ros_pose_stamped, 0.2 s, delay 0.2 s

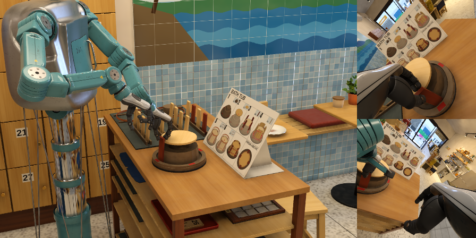R 405 -265 262, 0 0 -100, 99 14 0, 34, tips 15 13 124, 16 80 125, 6 44 75. L 447 -35 133, -6 1 -100, -82 -57 4, 20, tips 15 -29 125, 21 -64 125, 4 -64 125. Base. Camera 736 -1860 864, -11 94 -33, 99 11 -1
right_pose: {position: {x: 0.4049, y: -0.2650, z: 0.2623}, orientation: {x: -0.657, y: -0.754, z: 0.000, w: 0.001}}
right_gripper: {position: 0.0339}
right_thumb: {thumb_x: 0.0152, thumb_y: 0.0130, thumb_z: 0.1241}
right_index: {index_x: 0.0155, index_y: 0.0803, index_z: 0.1253}
right_middle: {middle_x: 0.0061, middle_y: 0.0435, middle_z: 0.0748}
left_pose: {position: {x: 0.4467, y: -0.0346, z: 0.1333}, orientation: {x: 0.884, y: -0.466, z: -0.030, w: 0.009}}
left_gripper: {position: 0.0204}
left_thumb: {thumb_x: 0.0153, thumb_y: -0.0289, thumb_z: 0.1245}
left_index: {index_x: 0.0208, index_y: -0.0644, index_z: 0.1253}
left_middle: {middle_x: 0.0041, middle_y: -0.0641, middle_z: 0.1252}
base: {forward: 0.0000, left: 0.0000, turn_left: 0.000}

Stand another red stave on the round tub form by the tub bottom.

right_pose: {position: {x: 0.4052, y: -0.2648, z: 0.2623}, orientation: {x: -0.657, y: -0.754, z: 0.000, w: 0.001}}
right_gripper: {position: 0.0338}
right_thumb: {thumb_x: 0.0154, thumb_y: 0.0129, thumb_z: 0.1241}
right_index: {index_x: 0.0151, index_y: 0.0799, index_z: 0.1254}
right_middle: {middle_x: 0.0061, middle_y: 0.0435, middle_z: 0.0751}
left_pose: {position: {x: 0.4526, y: -0.0194, z: 0.1632}, orientation: {x: 0.882, y: -0.470, z: -0.029, w: 0.009}}
left_gripper: {position: 0.0302}
left_thumb: {thumb_x: 0.0153, thumb_y: -0.0239, thumb_z: 0.1245}
left_index: {index_x: 0.0208, index_y: -0.0694, index_z: 0.1253}
left_middle: {middle_x: 0.0041, middle_y: -0.0691, middle_z: 0.1252}
base: {forward: -0.0001, left: -0.0002, turn_left: 0.000}
